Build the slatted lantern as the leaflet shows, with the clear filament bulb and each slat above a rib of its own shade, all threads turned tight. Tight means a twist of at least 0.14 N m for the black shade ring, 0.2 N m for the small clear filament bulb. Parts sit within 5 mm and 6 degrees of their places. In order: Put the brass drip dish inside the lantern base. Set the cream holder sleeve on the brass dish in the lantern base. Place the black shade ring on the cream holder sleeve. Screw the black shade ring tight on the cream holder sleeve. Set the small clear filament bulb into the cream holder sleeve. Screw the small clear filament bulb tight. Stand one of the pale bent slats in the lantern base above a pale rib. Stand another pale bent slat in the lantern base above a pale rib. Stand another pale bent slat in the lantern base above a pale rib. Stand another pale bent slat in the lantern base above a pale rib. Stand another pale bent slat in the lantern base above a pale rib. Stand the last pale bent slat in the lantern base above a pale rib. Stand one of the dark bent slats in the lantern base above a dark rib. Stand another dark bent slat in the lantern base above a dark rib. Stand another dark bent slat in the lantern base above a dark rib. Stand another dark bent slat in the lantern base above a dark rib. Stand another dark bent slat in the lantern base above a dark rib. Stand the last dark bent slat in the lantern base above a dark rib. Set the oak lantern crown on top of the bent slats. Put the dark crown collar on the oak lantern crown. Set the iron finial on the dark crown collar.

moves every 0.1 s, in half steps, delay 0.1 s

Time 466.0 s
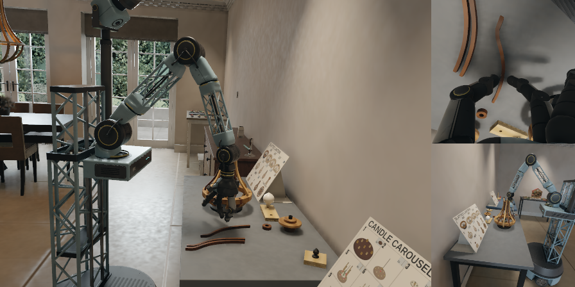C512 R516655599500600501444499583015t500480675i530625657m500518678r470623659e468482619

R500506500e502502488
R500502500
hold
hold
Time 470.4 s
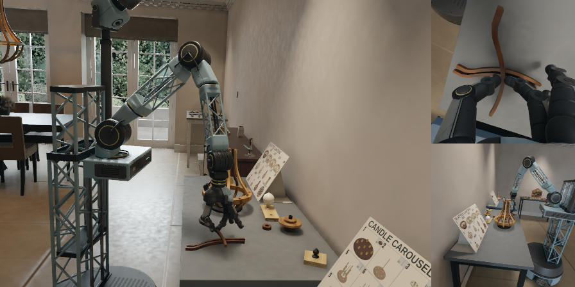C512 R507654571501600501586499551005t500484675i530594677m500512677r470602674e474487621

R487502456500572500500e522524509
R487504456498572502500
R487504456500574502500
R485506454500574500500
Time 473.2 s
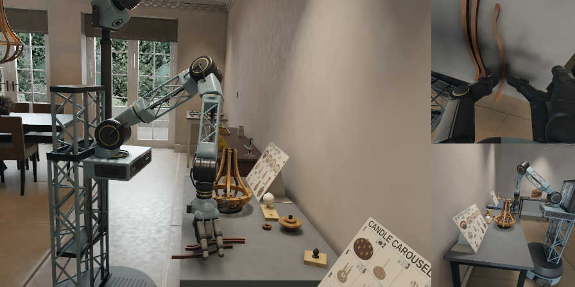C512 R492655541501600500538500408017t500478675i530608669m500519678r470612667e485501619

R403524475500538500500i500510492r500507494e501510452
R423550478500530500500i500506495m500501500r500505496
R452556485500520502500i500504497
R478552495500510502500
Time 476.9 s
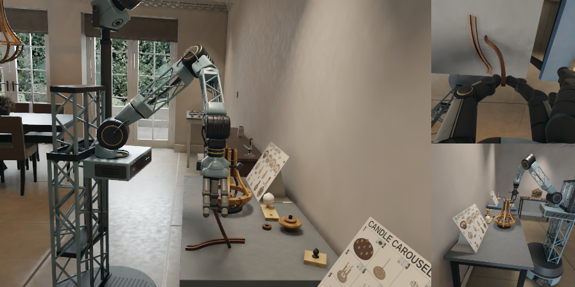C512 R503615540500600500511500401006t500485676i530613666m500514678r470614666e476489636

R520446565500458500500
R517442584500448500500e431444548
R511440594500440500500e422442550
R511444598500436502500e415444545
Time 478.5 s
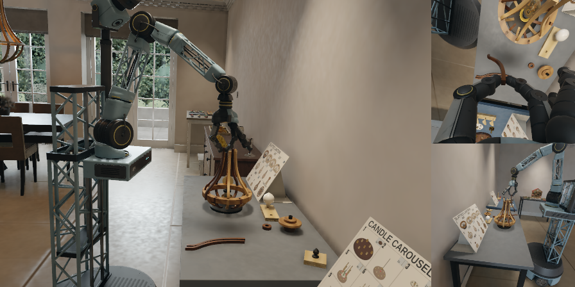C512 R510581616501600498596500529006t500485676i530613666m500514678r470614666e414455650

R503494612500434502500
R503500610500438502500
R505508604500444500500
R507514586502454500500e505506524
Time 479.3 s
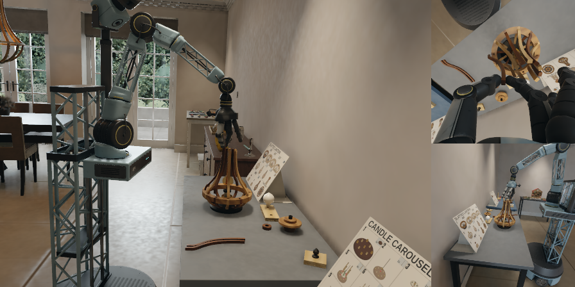C512 R512584654502600498550501587006t500485676i530613666m500514678r470614666e411455654

R500504504
R502502502
hold
R500500500502500500500
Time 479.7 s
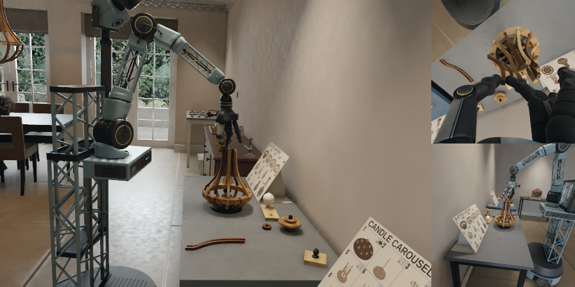C512 R512585655502600498550501587006t500485676i530613666m500514678r470614666e412456655

hold
hold
R504504504t500504499m500491497r500501499
R508508510502500500500t500509497i500496503m500485494r500498501
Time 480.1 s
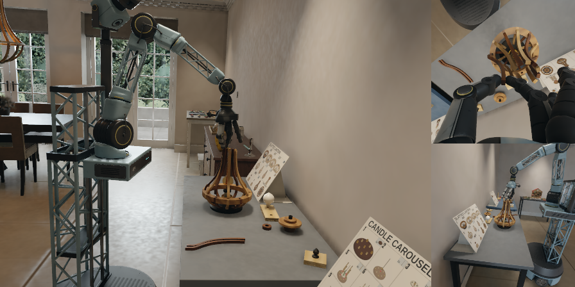C512 R512585655502600499550500587006t500485676i530613666m500514678r470614666e412456655

R512512514506500502500t500512495i500493504m500481491r500495503
R512514516506500504500i500492505m500482492r500492505
R510514514i500492505r500492505
R506510510502500500500i500493504m500482492r500492505
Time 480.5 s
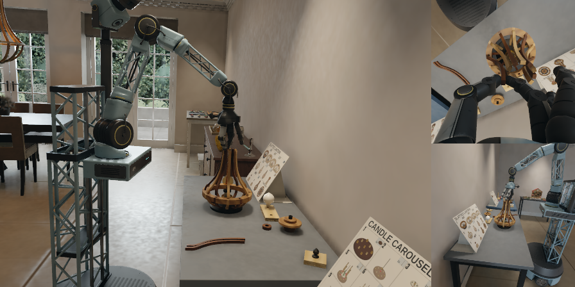C512 R515587658500600502550498587003t500486675i530606670m500513677r470608669e416457657

R502506504i500492504r500492505
Ri500492504r500493504
hold
hold
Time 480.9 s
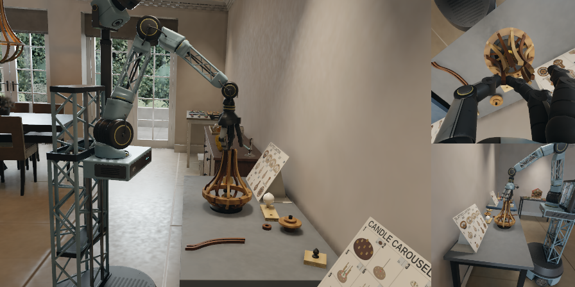C512 R515588659501600502550498587003t500486675i530597675m500513677r470599675e417458659

hold
R500500500498500500500
R500500502496500502500
R500500502496500502500
hold
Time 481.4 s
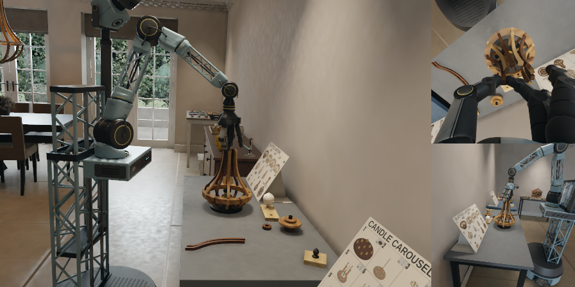C512 R515588659500600501550499587003t500486675i530595676m500513677r470598675e417458659

R500500500498500500500
hold
R500500500
hold
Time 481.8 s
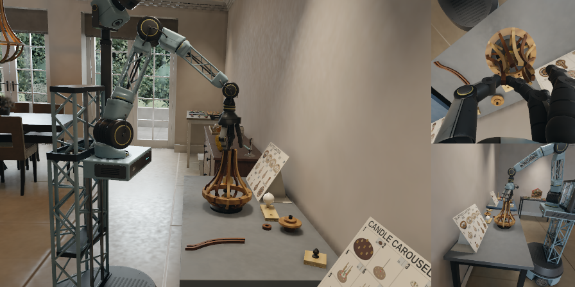C512 R515589660500600499550501587003t500486675i530595676m500513677r470598675e417458660

hold
hold
R500502500
R500504500
R500508500
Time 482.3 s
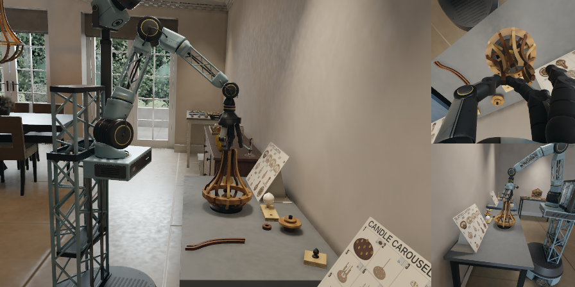C512 R515589659500600499550501587003t500486675i530595676m500513677r470598675e417458660

R500510500
R500510500
R500508500
R500506500
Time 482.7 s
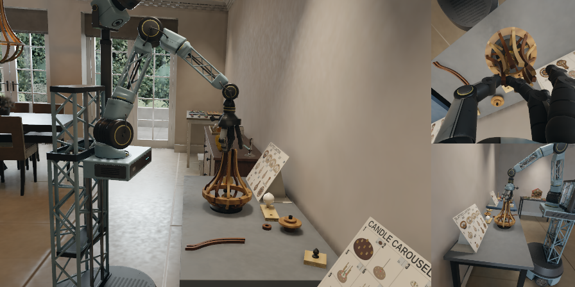C512 R515591660500600499550501587003t500486675i530595676m500513677r470598675e418459661

hold
hold
hold
R500506498
R500512498
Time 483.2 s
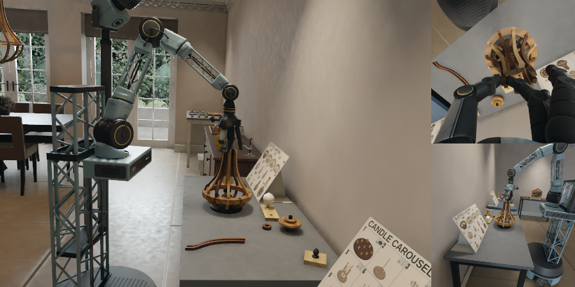C512 R515591660500600499550501587003t500486675i530595676m500513677r470598675e419459661

R500516500
R500514500
hold
hold
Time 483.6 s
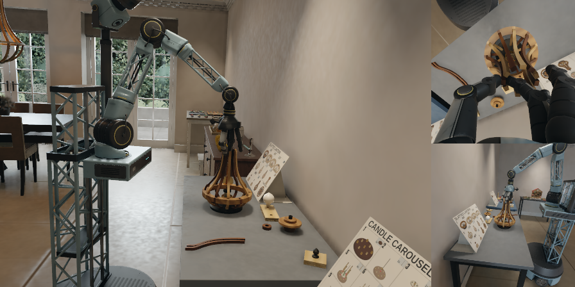C512 R515594660500600499550501587003t500486675i530595676m500513677r470598675e420460662

hold
hold
R500502500t500508497m500486494r500499500
Rt500503499m500495498e500502510
R500502500t500499500m500501500r500501500
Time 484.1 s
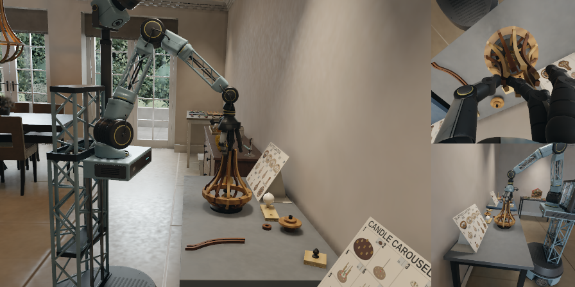C512 R515595660500600499550501587004t500486675i530595676m500513677r470598675e421460662

Rr500501500
Rt500499500
Rt500499500m500500499
Rt500497500m500502500
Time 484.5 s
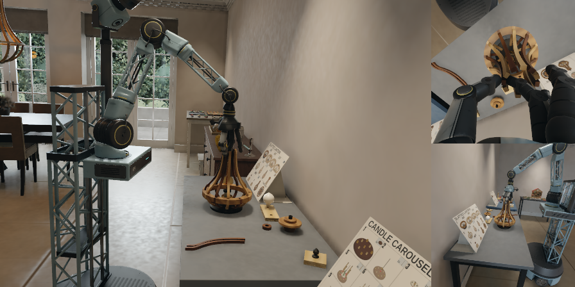C512 R515595660500600499550501587007t500485676i530595676m500515678r470598675e421460664

Rt500493500i500510495m500506500r500509495
Ri500517491r500515491
Rt500496500i500517490m500503500r500519487
Ri500516489r500516488
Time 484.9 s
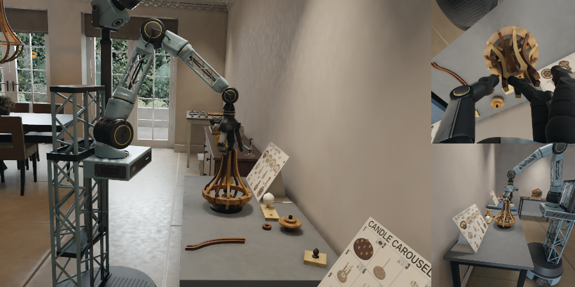C512 R515595660500600499550501587018t500479676i530607670m500520678r470609669e421460664

R500498500t500501500i500515488m500499500r500513489
R500486500t500502499i500511491m500498499r500508494
R500472500t500506498i500502498m500491497r500500501
R498460496t500500501i500503498m500501500r500502499
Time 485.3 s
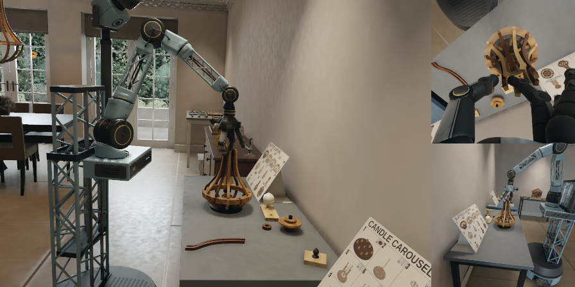C512 R515593660500600499550501587016t500479675i530623658m500519677r470624658e420460663

R496456490500504500500t500503499i500500501m500495499r500498501
R487460472500516500500t500498501i500502498m500503502r500502498
R476466451502532500500t500502499i500499501m500498500r500502498
R466482419502546498500t500499501i500502498m500503502r500505496
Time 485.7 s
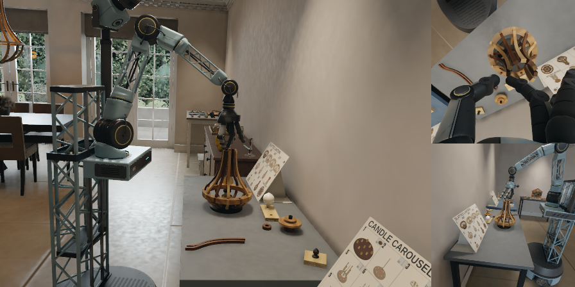C512 R514585656500600499556501583012t500481675i530622659m500516677r470620661e415457658

R459500399502556498500m500502501r500505496e469484455
R463520391502562498500i500503497e483490469
R469534393502564498500i500503497r500501499e499498482
R475546393502564498500r500501499e518504499
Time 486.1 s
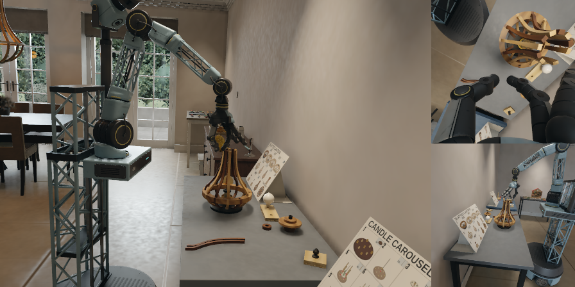C512 R506586635502600502585498553015t500480676i530622659m500518678r470624658e409454649

R479556395500564498500
R485564400498564498500r500502498
R489572402498564496500
R491576406498564496500e587534527
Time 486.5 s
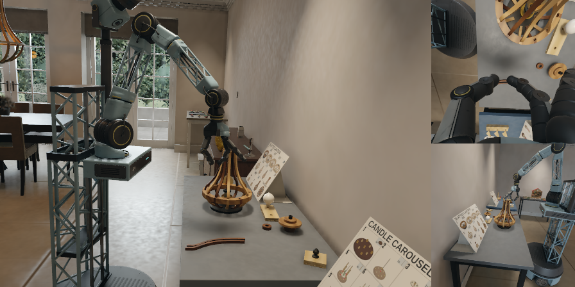C512 R502598613504600501600496508015t500480676i530622659m500518678r470623659e416456650

R493580408498562496500e599542523
R499586412498562496500r500503497e608550513
R503590414498562496500e614558501
R505594416498560496500e618564488
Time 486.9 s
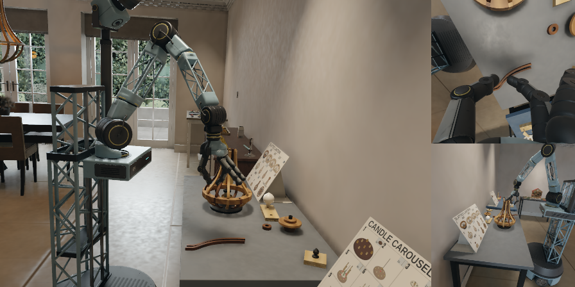C512 R502616594506600499593494463015t500480676i530622659m500518678r470623659e437464655

R508596420498558496500
R512600422498558496500
R514604424496556498500e611584465
R516604431496550498500e603588465
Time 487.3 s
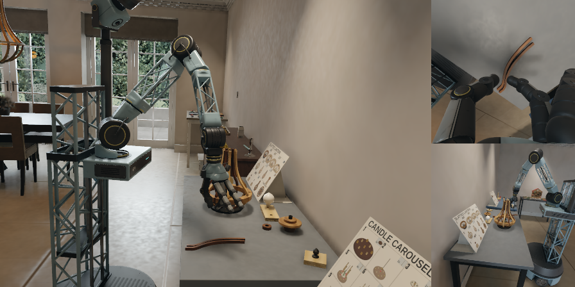C512 R504636577506600495568492427015t500480676i530622659m500518678r470622659e462479650

R516596441498544498500e589584463
R515574456498532496500e563566468
R511552472498522496500
R508532488498512498500
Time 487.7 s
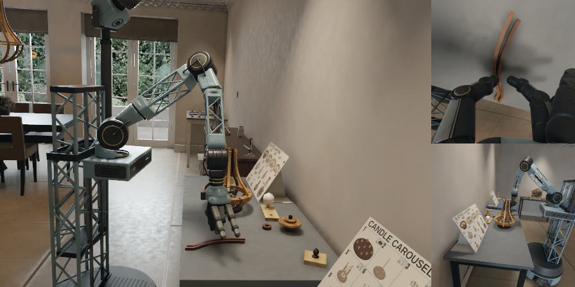C512 R507654565504600492544491411015t500480676i530622659m500518678r470622659e481496643

R506518494
R504510498
hold
R500500500
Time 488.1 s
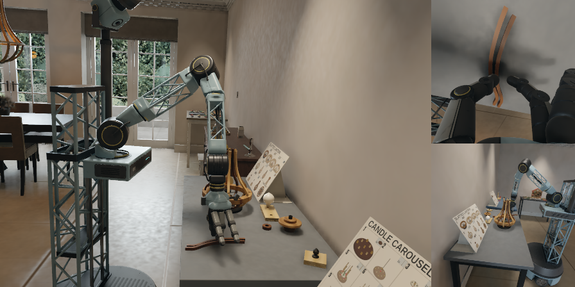C512 R507658564504600491541490409015t500480676i530622659m500518678r470622659e484501641

hold
hold
R498510500
R498520500
R496524500
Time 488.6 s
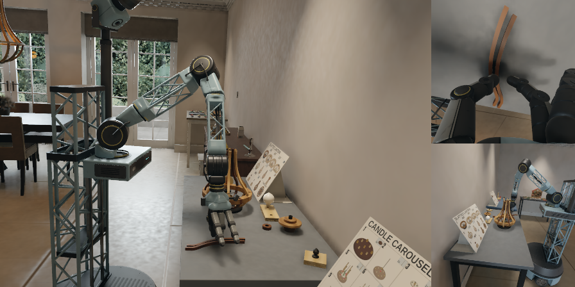C512 R507660564505600491541490409015t500480676i530622659m500518678r470622659e484501641

R498524502
R498520502
R500514498
R502506492
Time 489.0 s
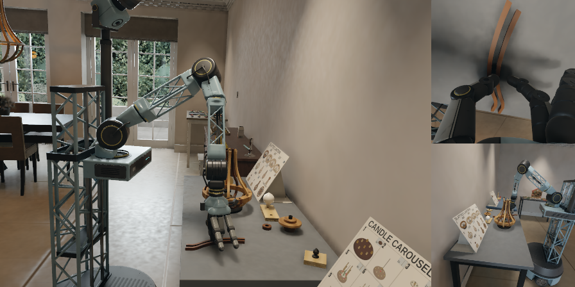C512 R507664564505600491541490409014t500481676i530622659m500518678r470622659e486503638

R506506484t500499500
R509506478t500499500
R511504476e512516492
R511504476
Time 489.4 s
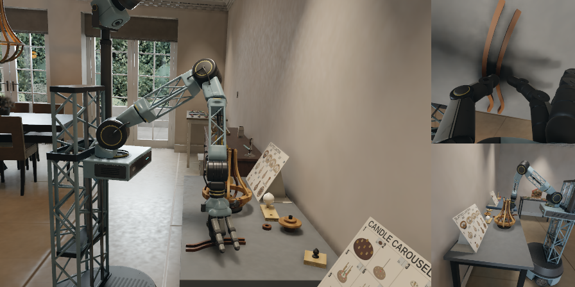C512 R508664561505600492541491409015t500480675i530622659m500518678r470622659e487504636

R509502480t500499501
R506492486
R504480494
R502474498
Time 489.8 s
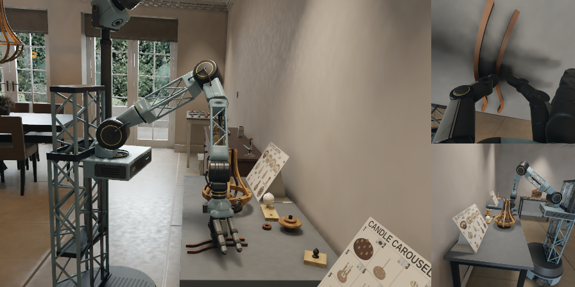C512 R510663558504600492541490409016t500479676i530622659m500518678r470622659e489506635

R500476500t500501500
R500486500
R500492500
hold
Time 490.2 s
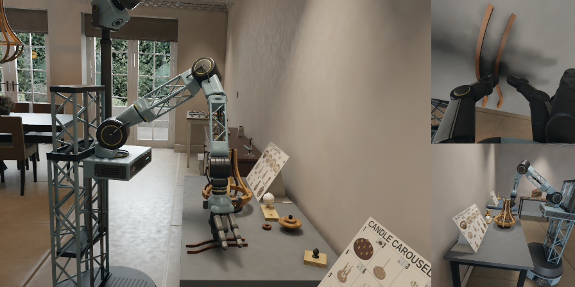C512 R510659558505600491541490409015t500479676i530622659m500518678r470622659e487503637

hold
hold
R500494500500494500500
R500486502500486500500
R498480502502468500500e482474487
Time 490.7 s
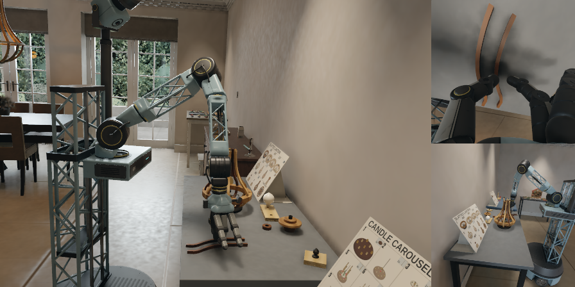C512 R510658558505599491542490410015t500480676i530622659m500518678r470622659e486502637

R496478504502450500500e475466475
R496478504502436502500e471460465
R496478508502430502500e469460461
R496482510502426502500e471466463
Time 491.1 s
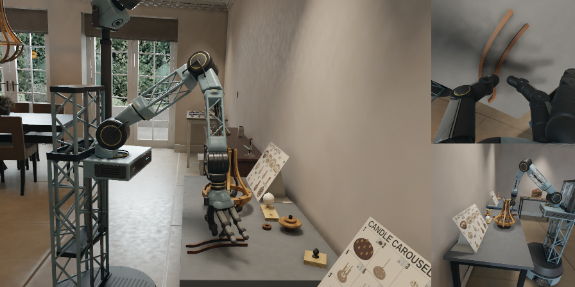C512 R509654558507600494569491429015t500480676i530622659m500518678r470622659e481495632

R496486510502426502500e473470465
R496488510502426502500e475474465
R496490512502426502500
R496492514500426502500
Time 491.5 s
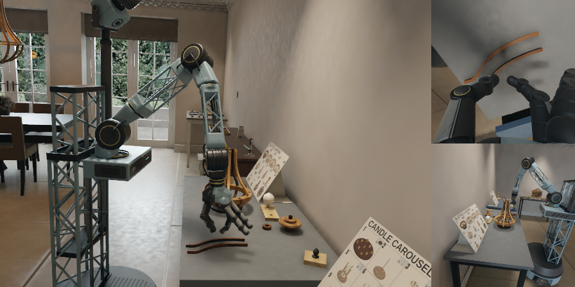C512 R508651561508600499596492475015t500480676i530622659m500518678r470622659e475489624

R496494514500426502500
R498496514500426504500e485486478
R496498512500426504500e489490482
R498500514498426502500e487490480
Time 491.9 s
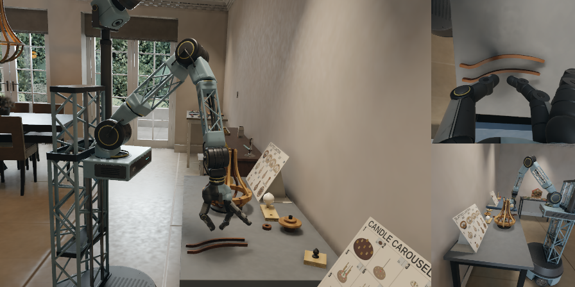C512 R508649564506600502596494529015t500480676i530622659m500518678r470622659e471485618

R496500514498426500500e485490478
R496500514498426502500
R496504516498426502500
R496506514498426502500
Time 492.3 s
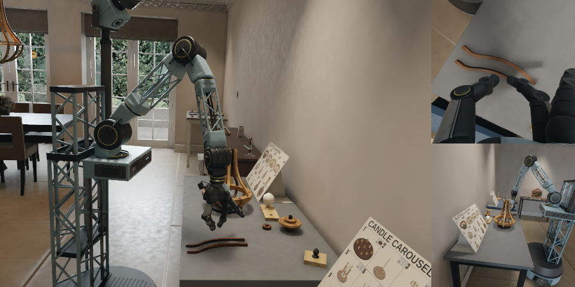C512 R507649567503600503566496575015t500480676i530622659m500518678r470622659e468482614

R496508514498426500500e491496480
R496510514498426500500
R496514514498428500500
R496518510498430500500
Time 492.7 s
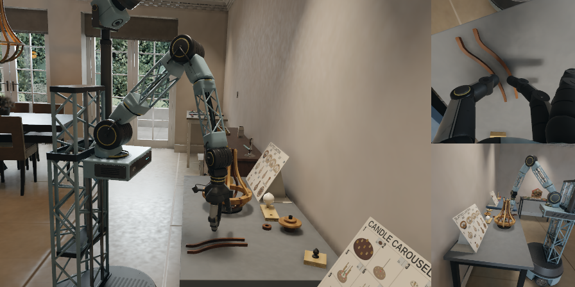C512 R506651570501600502517498598015t500480676i530622659m500518678r470622659e466481610

R498520508498432500500
R498518506498446500500
R498514502498464500500e497504470
R498512502500482500500e495504472
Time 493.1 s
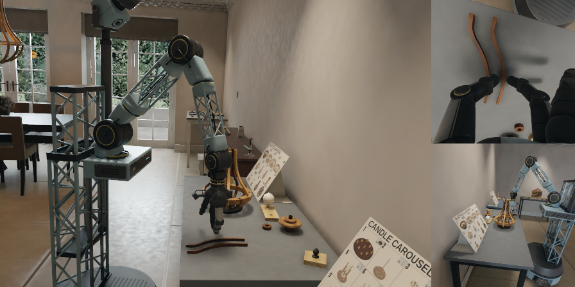C512 R505655571500600501470499595015t500480676i530622659m500518678r470622659e465482604

R500508500500492498500e495504478
R500506500e498502486
R500502502500498500500e498500488
Re498502492
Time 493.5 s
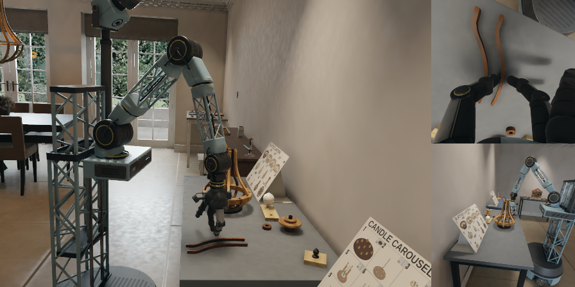C512 R505657571501600500461500592015t500480676i530622659m500518678r470622659e465483599

hold
R500500500
hold
R500502500
R502510500
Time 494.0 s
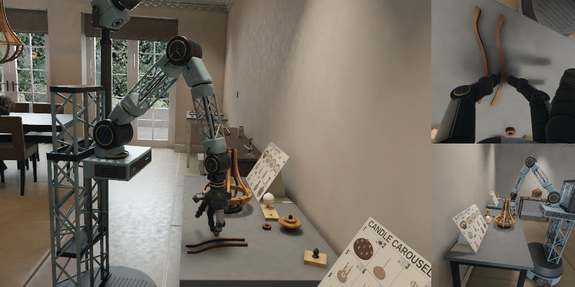C512 R505657571500600500461500592015t500480676i530622659m500518678r470622659e464483598

R502522500500502500500
R500532500
R500536500
R500530500
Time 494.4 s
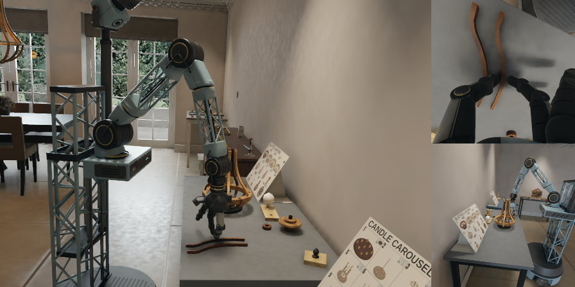C512 R505661571500600500462500592015t500480676i530622659m500518678r470622659e467486596

R500522500
R498510500
hold
R500500500
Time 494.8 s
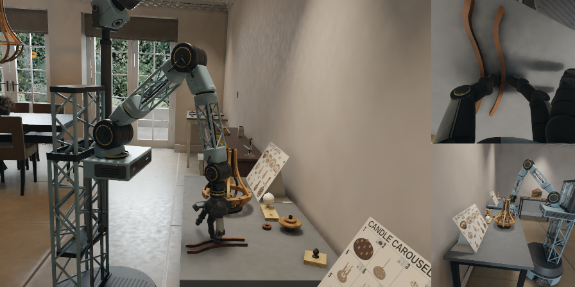C512 R505666571500600500462500592015t500480676i530622659m500518678r470622659e470489594

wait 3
R500502500t500504500i500502498m500496500r500502498
Rt500506500m500495500
R498504500m500495500
Rt500506500i500503497m500495500
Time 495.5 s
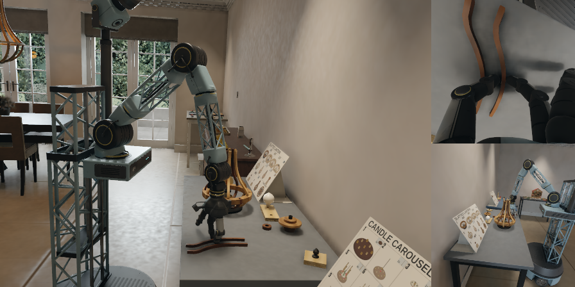C512 R506666571500600500462500592010t500482676i530622660m500515678r470622660e470490594

R498506502t500501499m500498499
Rt500504498i500502498m500493497r500502498
Rt500508496i500499501m500488494r500498501
Rt500510496i500495504m500486494r500494505
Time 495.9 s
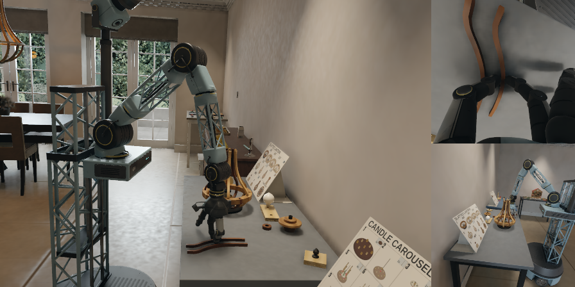C512 R505666571501600500462501592006t500484676i530620661m500513678r470621661e470490595

R498502502i500493506r500493506
R500494502i500492506r500494504
R500482500i500493505r500495504
R500472498500506500500i500495503r500495503
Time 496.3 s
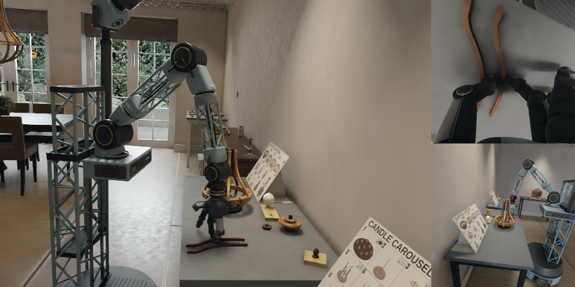C512 R506666571500600500462500592004t500485675i530611668m500512677r470611668e470489595

R500470496500516500500r500494504
R500470490500534500500e491482522
R497472482502552500500i500504498r500495503e495486524
R495476474502564500500
